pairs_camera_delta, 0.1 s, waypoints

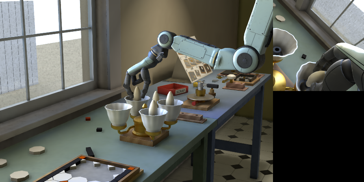R 5 14 1741, 0 97 23, -97 -5 24, 24, tips 19 35 148, 31 78 150, 8 78 149, -13 52 68. Base. Camera 1377, 0 -97 -23

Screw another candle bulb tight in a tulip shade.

position x=+0 y=+0 z=+0 rotation rx=+0.4 ry=+21.1 rz=+4.6 grip=-15 thumb thumb_x=+3 thumb_y=+22 thumb_z=-7 index index_x=-2 index_y=-12 index_z=-3 middle middle_x=+0 middle_y=-10 middle_z=-4 ring ring_x=+0 ring_y=+0 ring_z=+0 | base forward=+0 left=+0 turn_left=+0.0
